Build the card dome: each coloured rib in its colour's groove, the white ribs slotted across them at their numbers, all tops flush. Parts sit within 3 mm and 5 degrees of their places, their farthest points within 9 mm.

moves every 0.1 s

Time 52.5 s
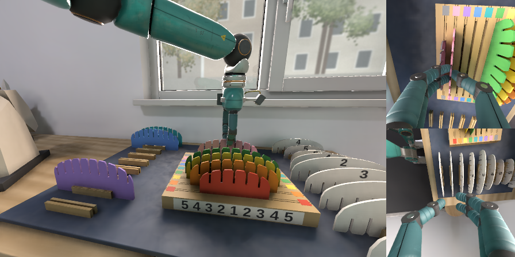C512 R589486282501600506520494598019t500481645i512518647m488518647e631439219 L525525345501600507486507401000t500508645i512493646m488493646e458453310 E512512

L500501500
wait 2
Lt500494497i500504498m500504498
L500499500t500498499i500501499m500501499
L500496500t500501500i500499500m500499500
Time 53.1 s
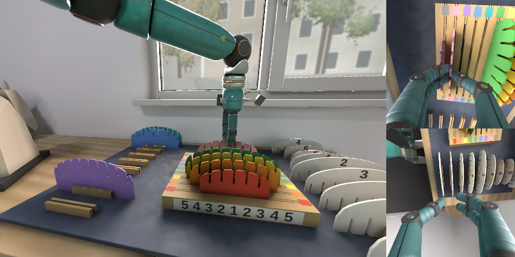C512 R589486282501600506520494598019t500481645i512518647m488518647e631439219 L525525345501600507486507401000t500509645i512492646m488492646e458453310 E512512

L500492500t500503500i500498500m500498500
L498483499t500504500i500497500m500497500
L492476497t500505500i500495500m500495500
L476478492t500508500i500492500m500492500e473481501
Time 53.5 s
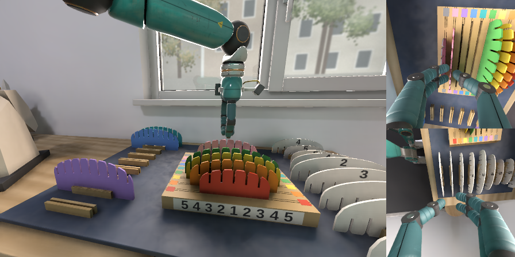C512 R589486282501600506520494598019t500481645i512518647m488518647e631439219 L523518345501600507486507401006t500513645i512489646m488489646e455450310 E512512

L459486486i500493500m500493500e455480501
L449494483499501500500
L447499481
L447501481499501500500
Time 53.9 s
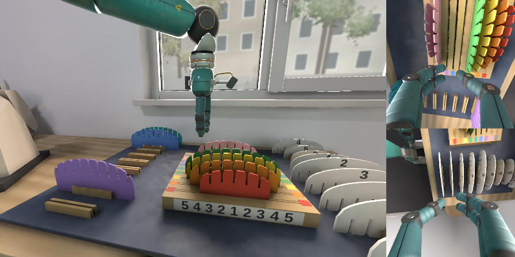C512 R589486282501600506520494598019t500481645i512518647m488518647e632439219 L504514338501600507485508401019t500519645i512483646m488483646e434443310 E512512

L447501481
L446501481499501501500
L447501481499502501500e450494481
L448501481e451494477
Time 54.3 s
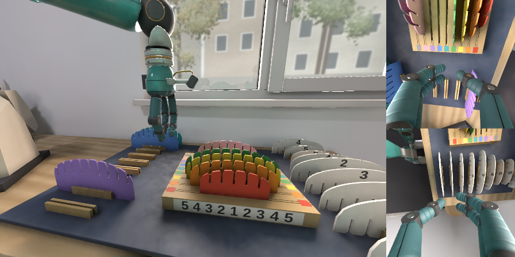C512 R589486282501600506520494598019t500481645i512518647m488518647e631439219 L478515328501600507482508402019t500519645i512482646m488482646e411441303 E512512

L448500481
L448501482499501500500
L448501482
L449503482499501501500
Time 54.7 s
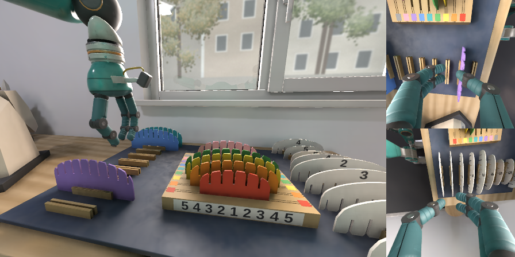C512 R589486282501600506520494598019t500481645i512518647m488518647e631439219 L458515321502600507482507402019t500519645i512482646m488482646e389441290 E512512

L453507483499501501500
L468514489
L484519494
L495513498
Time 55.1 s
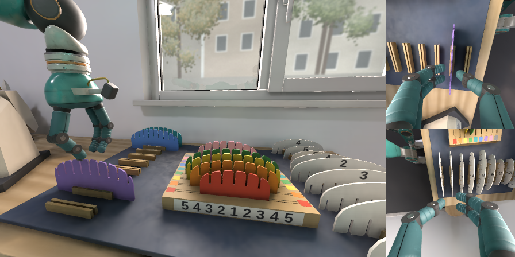C512 R589486282501600506520494598019t500481645i512518647m488518647e631439219 L443522316501600506481506402019t500519645i512482646m488482646e379444279 E512512

hold
hold
L500500500
L500501501t500496500i500504500m500504500
L500506501m500505500
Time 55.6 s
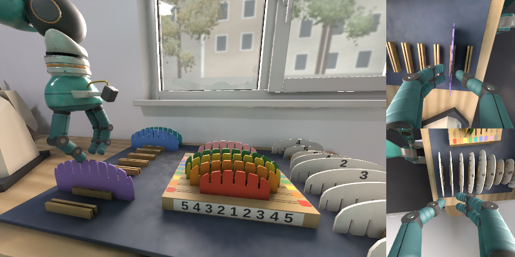C512 R589486282501600506520494598019t500481645i512518647m488518647e631439219 L443522316501600507481507402016t500517645i512484646m488484647e379444280 E512512

L500510500t500496500i500504500
L500511500t500496500i500505500m500505500
L500510501500500499500t500496500m500505500
L500507500t500496500i500505500m500505500
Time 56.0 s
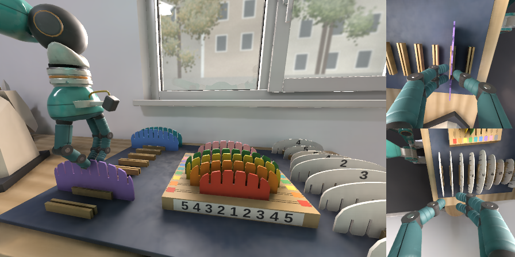C512 R589486282501600506520494598019t500481645i512518647m488518647e631439219 L443527316501600506481506402006t500513645i512489646m488490647e379446281 E512512

L500503500t500496500i500505500m500505500
L501501500t500496500i500505500m500505500
Lt500496500i500505500m500505500
L500500500t500499499i500501499m500501499
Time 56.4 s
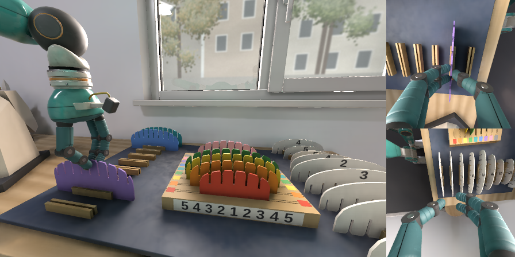C512 R589486282501600506520494598019t500481645i512518647m488518647e631439219 L443527316501600506481506402000t500510646i512493647m488493647e379446281 E512512

Lt500496498i500503498m500503498
L500499500t500492496i500505497m500505497
L500491500m500506497e501494498
L500479500
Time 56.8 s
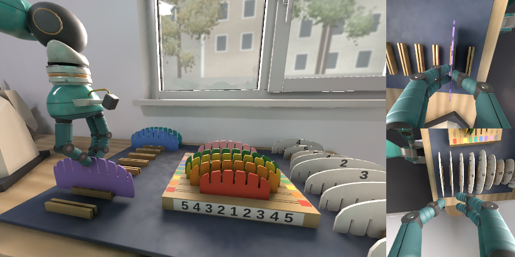C512 R589486282501600506520494598019t500481645i512518647m488518647e631439219 L443524316501600506481506402000t500509645i512493646m488493646e379445280 E512512

L500465500
L501454501i500506498
L507450503
L516452505500499501500
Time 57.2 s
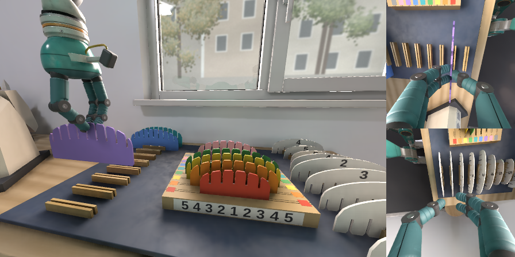C512 R589486282501600506520494598019t500481645i512518647m488518647e632439219 L445505317502600507481507402000t500509645i512493646m488494646e378440277 E512512

L530466509e523485521
L542479512e534485530
L549491514e539489533
L551498515e543494533
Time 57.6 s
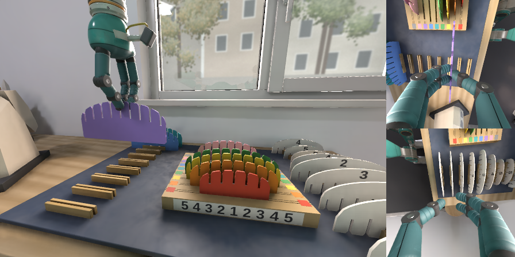C512 R589486282501600506520494598019t500481645i512518647m488518647e631439219 L463497322501600506482506402000t500509645i512493646m488494646e392435289 E512512

L553500516500499499500e547496531
L552501515e546497526
L551502514e548499523
L552501515e550500520
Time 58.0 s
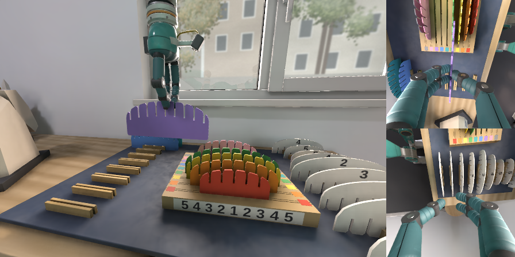C512 R589486282501600506520494598019t500481645i512518647m488518647e631439219 L486497329501600505482506402000t500509645i512493646m488494646e412433301 E512512

L552501516e550503517
L551501515501499499500e551503513
L552501515e551504509
L551502515e554505506
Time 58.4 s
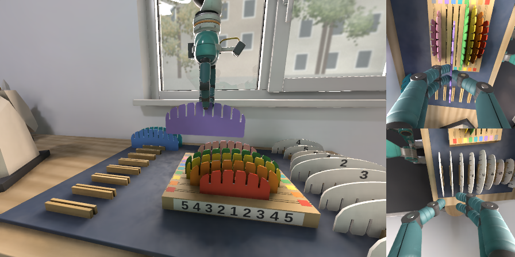C512 R589486282501600506520494598019t500481645i512518647m488518647e631439219 L509497335502600505483506402000t500509645i512493646m488494646e435435307 E512512

L548510514
L542520512
L526535508500499499500
L510544504
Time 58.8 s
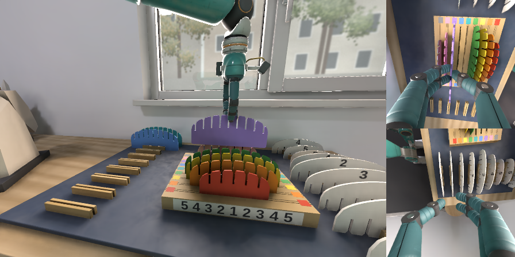C512 R589486282501600506520494598019t500481645i512518647m488518647e631439219 L523506339502600505484505401000t500509645i512493646m488494646e453442309 E512512

L501539501
L500527500
L500514500
hold
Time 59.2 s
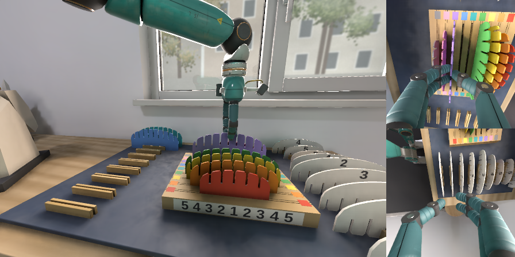C512 R589486282501600506520494598019t500481645i512518647m488518647e631439219 L524519340502600505484506401000t500509645i512493646m488494646e454448310 E512512

hold
hold
hold
L500501500501500501500
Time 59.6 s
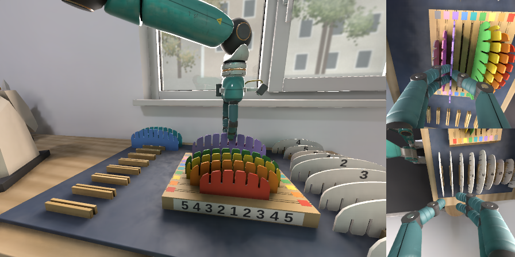C512 R589486282501600506520494598019t500481645i512518647m488518647e631439219 L524519340502600506484506401000t500509645i512493646m488494646e454448310 E512512

L501503500502501502500
L501505499
L500505500
L501504500
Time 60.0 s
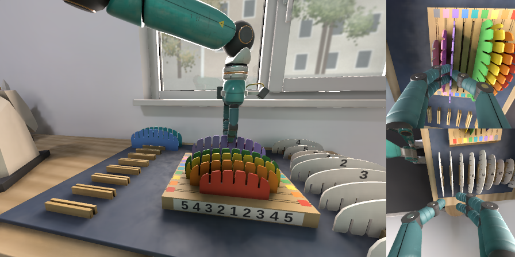C512 R589486282501600506520494598019t500481645i512518647m488518647e631439219 L524520340501600507483507402000t500509645i512493646m488494646e455449310 E512512

L502504500
L501504500500500499500
L499504500
L498504500500500499500
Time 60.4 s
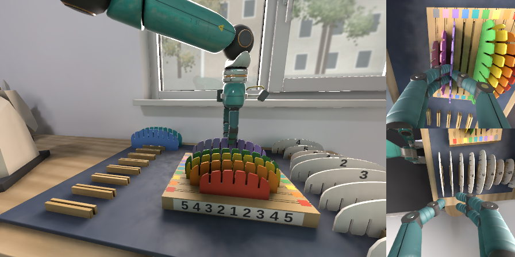C512 R589486282501600506520494598019t500481645i512518647m488518647e631439219 L524522340502600507483507402000t500509645i512493646m488494646e455450310 E512512

L498505500499500498500
L498504500
hold
L500501500
hold
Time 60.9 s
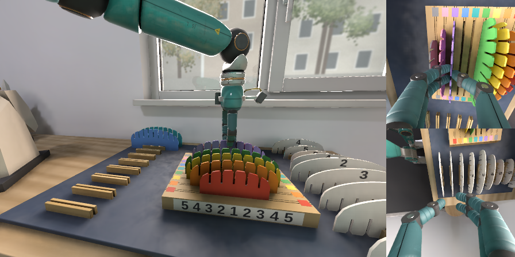C512 R589486282501600506520494598019t500481645i512518647m488518647e631439219 L524524340503600506484507402000t500509645i512493646m488494646e453451311 E512512

Lm500504499
Lt500496499i500503499m500502500
Lt500501500i500499500m500500499
Lt500502500i500498500m500499500
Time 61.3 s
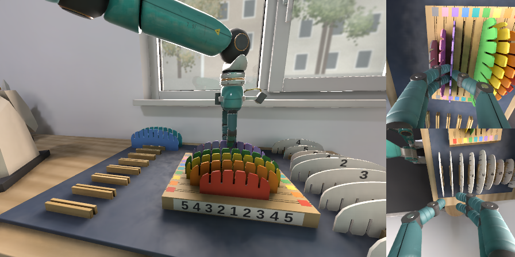C512 R589486282501600506520494598019t500481645i512518647m488518647e631439219 L524524340503600506484507402001t500510645i512492647m488493646e453451311 E512512

Lt500502500i500498500m500498500
Lm500498500
hold
L500494500i500498500m500498500
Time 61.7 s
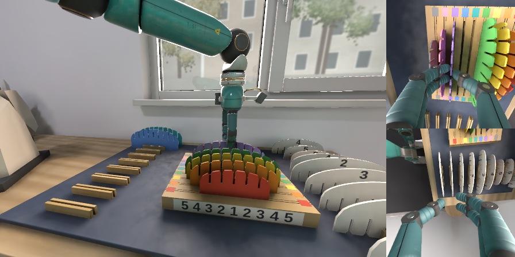C512 R589486282501600506520494598019t500481645i512518647m488518647e631439219 L524524340503600506484507402003t500512645i512491647m488491646e453451311 E512512

L500486500
L500480500i500498500
L500479500m500499500
L500484501t500501500
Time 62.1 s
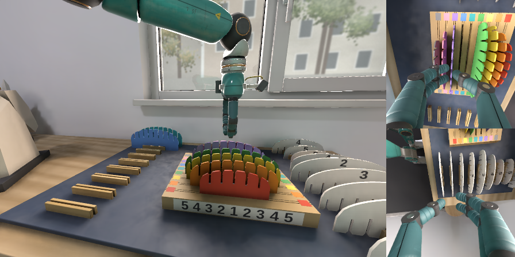C512 R589486282501600506520494598019t500481645i512518647m488518647e631439219 L524515340503600506484507402005t500512645i512489647m488489646e453447310 E512512

hold
L500498500
hold
hold
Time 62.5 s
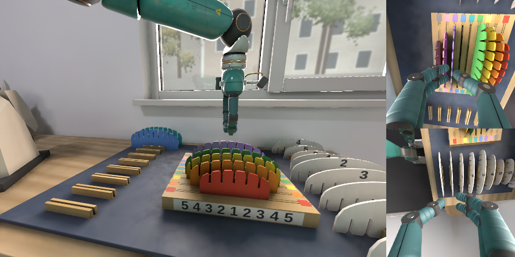C512 R589486282501600506520494598019t500481645i512518647m488518647e631439219 L524514340503600506484507402006t500512645i512489647m488489646e453446310 E512512

B500500495
B500500481
B500500463
B500500448
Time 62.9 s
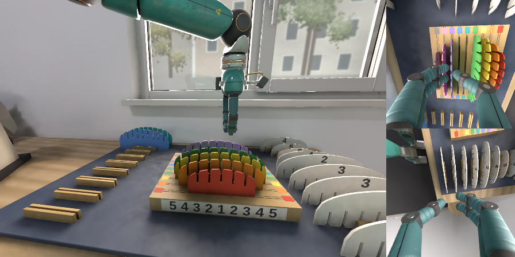C512 R589486282501600506520494598019t500481645i512518647m488518647e631439221 L524514340503600506484507402006t500512645i512489647m488489646e451446309 E512512

B500500440
B500500437
B500500442
B500500453
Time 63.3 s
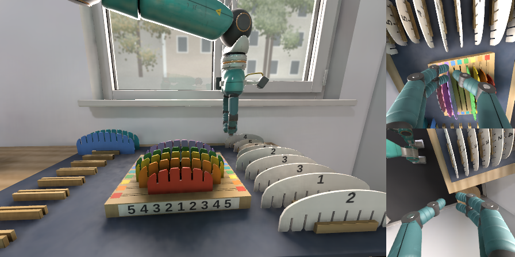C512 R589486282501600506520494598019t500481645i512518647m488518647e631439219 L524514340503600506484507402006t500512645i512489647m488489646e453446310 E512512

B500500468
B500500486
hold
hold
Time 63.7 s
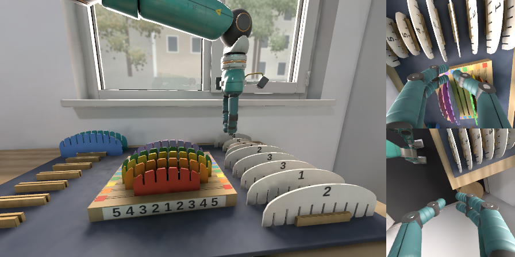C512 R589486282501600506520494598019t500481645i512518647m488518647e631439219 L524514340503600506484507402006t500512645i512489647m488489646e453446310 E512512

hold
hold
hold
L488500503t500507500i500493500m500493500
L475500506
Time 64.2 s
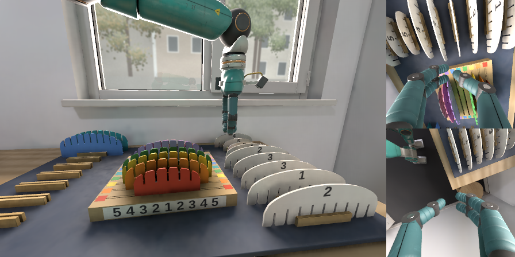C512 R589486282501600506520494598019t500481645i512518647m488518647e631439219 L522514340503600506484507402008t500514645i512488647m488488646e451446310 E512512

L462500510500498500500
L454501512500497500500t500502500
L449501513500496501500
L448501513499496501500
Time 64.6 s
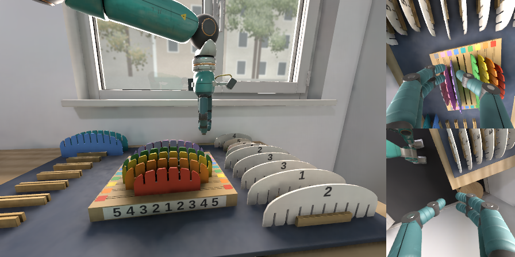C512 R589486282501600506520494598019t500481645i512518647m488518647e631439219 L506515344503600507487507401020t500519645i512482647m488482647e435446310 E512512

L448500513499496501500e461497494
L448500513500496501500e461496491
L449500513500497500500e463497490
L449500514500497500500
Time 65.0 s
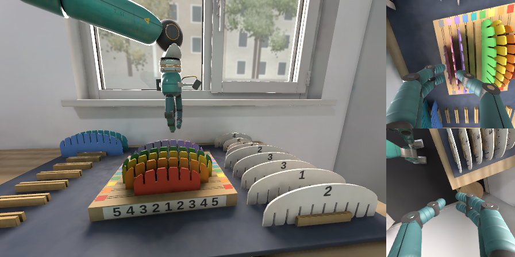C512 R589486282501600506520494598019t500481645i512518647m488518647e631439219 L481514351502600507493507400020t500519645i512482647m488482647e418444307 E512512

L448501514500496501500
L449501514500496501500
L448500514500496501500
L449500513500496501500
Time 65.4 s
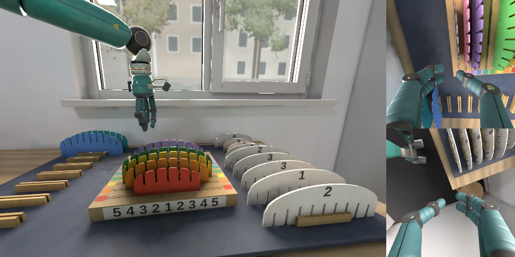C512 R589486282501600506520494598019t500481645i512518647m488518647e631439219 L458515356501600507499507400020t500519645i512482647m488482647e404446302 E512512

L449500513500496501500
L449500514500497501500e481500488
L449500514500497500500e484500490
L448501514500496500500e485502490
